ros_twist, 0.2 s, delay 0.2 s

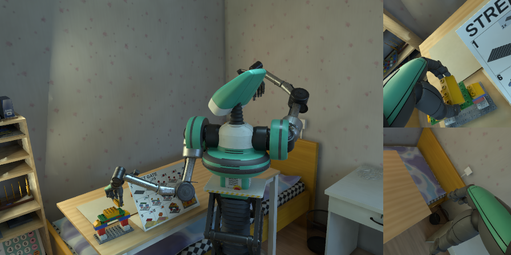R 529 -20 604, 0 0 -100, 100 0 0, 96, tips 15 -12 123, 21 106 124, 4 106 125, -13 107 122, -28 104 102. L -187 592 173, 2 0 -100, -58 -82 -1, 58, tips 16 -10 125, 24 -83 126, 6 -83 125, -10 -43 56, -22 -42 51. Base. Camera -1419 -273 971, 91 32 -27, 32 -95 -4

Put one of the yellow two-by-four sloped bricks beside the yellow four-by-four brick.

right_twist: {linear: {x: 0.000, y: 0.000, z: 0.000}, angular: {x: 0.00, y: 0.00, z: 0.00}}
right_gripper: {position: 0.096}
right_thumb: {thumb_x: 0.000, thumb_y: 0.000, thumb_z: 0.000}
right_index: {index_x: 0.000, index_y: 0.000, index_z: 0.000}
right_middle: {middle_x: 0.000, middle_y: 0.000, middle_z: 0.000}
right_ring: {ring_x: 0.000, ring_y: 0.000, ring_z: 0.000}
right_little: {little_x: 0.000, little_y: 0.000, little_z: 0.000}
left_twist: {linear: {x: 0.001, y: 0.000, z: -0.005}, angular: {x: 0.00, y: 0.00, z: 0.00}}
left_gripper: {position: 0.043}
left_thumb: {thumb_x: 0.000, thumb_y: 0.000, thumb_z: 0.000}
left_index: {index_x: 0.000, index_y: 0.000, index_z: 0.000}
left_middle: {middle_x: 0.000, middle_y: 0.000, middle_z: 0.000}
left_ring: {ring_x: 0.000, ring_y: 0.000, ring_z: 0.000}
left_little: {little_x: 0.000, little_y: 0.000, little_z: 0.000}
cmd_vel: {linear: {x: 0.000, y: 0.000}, angular: {z: 0.00}}
